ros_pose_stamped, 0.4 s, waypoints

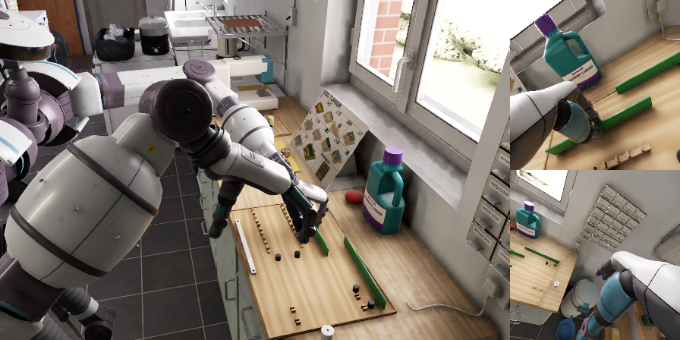R 621 -423 479, 0 0 -100, 100 0 0, 119, tips 21 -14 152, 30 130 154, 6 130 155. L 839 138 42, 7 -2 -100, -97 -23 -7, 0, tips 21 -47 154, 30 -66 156, 6 -68 154. Base. Camera 587 -962 922, 4 85 -52, 100 -4 1
right_pose: {position: {x: 0.6211, y: -0.4234, z: 0.4795}, orientation: {x: -0.707, y: -0.707, z: 0.000, w: 0.001}}
right_gripper: {position: 0.1190}
right_thumb: {thumb_x: 0.0213, thumb_y: -0.0135, thumb_z: 0.1519}
right_index: {index_x: 0.0299, index_y: 0.1296, index_z: 0.1536}
right_middle: {middle_x: 0.0058, middle_y: 0.1303, middle_z: 0.1545}
left_pose: {position: {x: 0.8387, y: 0.1375, z: 0.0416}, orientation: {x: -0.785, y: 0.618, z: -0.035, w: 0.016}}
left_gripper: {position: 0.0000}
left_thumb: {thumb_x: 0.0213, thumb_y: -0.0470, thumb_z: 0.1537}
left_index: {index_x: 0.0298, index_y: -0.0662, index_z: 0.1557}
left_middle: {middle_x: 0.0058, middle_y: -0.0680, middle_z: 0.1541}
base: {forward: 0.0000, left: 0.0000, turn_left: 0.000}

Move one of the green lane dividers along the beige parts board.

right_pose: {position: {x: 0.6212, y: -0.4234, z: 0.4793}, orientation: {x: -0.707, y: -0.707, z: 0.000, w: 0.002}}
right_thumb: {thumb_x: 0.0213, thumb_y: -0.0134, thumb_z: 0.1520}
right_index: {index_x: 0.0300, index_y: 0.1295, index_z: 0.1536}
right_middle: {middle_x: 0.0057, middle_y: 0.1302, middle_z: 0.1545}
left_gripper: {position: 0.0030}
left_thumb: {thumb_x: 0.0211, thumb_y: -0.0448, thumb_z: 0.1538}
left_index: {index_x: 0.0295, index_y: -0.0671, index_z: 0.1555}
left_middle: {middle_x: 0.0059, middle_y: -0.0702, middle_z: 0.1542}
base: {forward: 0.0002, left: -0.0001, turn_left: 0.000}
